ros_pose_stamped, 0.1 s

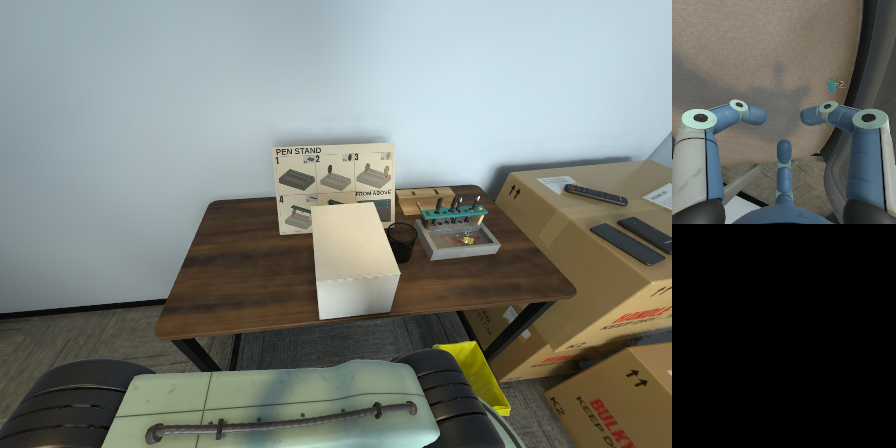R 351 443 608, -13 11 -98, 55 83 2, 42, tips 0 -29 133, 24 14 133, -25 15 132. Base. Head -58 42. Camera 33 139 1384, 40 -63 -67, -85 -53 0
pose: {position: {x: 0.3514, y: 0.4433, z: 0.6083}, orientation: {x: -0.288, y: -0.954, z: -0.035, w: 0.080}}
gripper: {position: 0.0416}
thumb: {thumb_x: 0.0000, thumb_y: -0.0292, thumb_z: 0.1329}
index: {index_x: 0.0245, index_y: 0.0141, index_z: 0.1330}
middle: {middle_x: -0.0248, middle_y: 0.0146, middle_z: 0.1324}
base: {forward: 0.0000, left: 0.0000, turn_left: 0.000}
head: {pan: -1.010, tilt: 0.732}

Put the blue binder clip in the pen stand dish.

pose: {position: {x: 0.3484, y: 0.4957, z: 0.5773}, orientation: {x: -0.185, y: -0.979, z: -0.079, w: 0.037}}
thumb: {thumb_x: 0.0000, thumb_y: -0.0293, thumb_z: 0.1329}
index: {index_x: 0.0246, index_y: 0.0141, index_z: 0.1329}
middle: {middle_x: -0.0249, middle_y: 0.0147, middle_z: 0.1323}
base: {forward: 0.0001, left: -0.0001, turn_left: 0.000}
